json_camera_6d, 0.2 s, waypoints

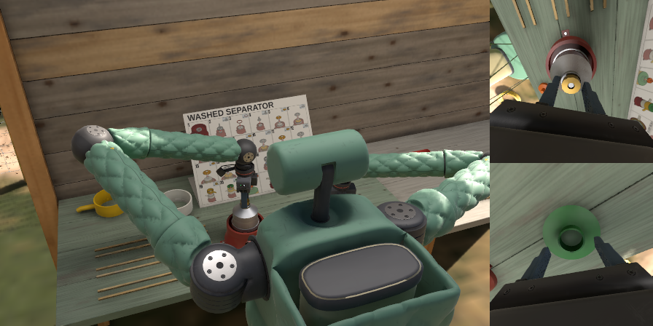R 363 188 1783, 1 84 54, 100 -2 1, 84. L 1 136 1666, 2 84 54, 10 -54 84, 43. Base. Camera 1199, -2 -84 -54
{"right": {"position": [0.363, 0.188, 1.783], "rotation": [-0.021, -0.543, 0.839, 1.000, -0.023, 0.010], "gripper": 0.084}, "left": {"position": [0.001, 0.136, 1.666], "rotation": [-0.995, -0.041, 0.095, 0.102, -0.536, 0.838], "gripper": 0.043}, "base": [0.000, 0.000, 0.000]}

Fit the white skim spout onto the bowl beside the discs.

{"right": {"position": [0.363, 0.188, 1.783], "rotation": [-0.021, -0.543, 0.839, 1.000, -0.022, 0.011], "gripper": 0.084}, "left": {"position": [0.001, 0.136, 1.666], "rotation": [-0.994, -0.042, 0.096, 0.104, -0.536, 0.838], "gripper": 0.024}, "base": [0.000, 0.000, 0.000]}
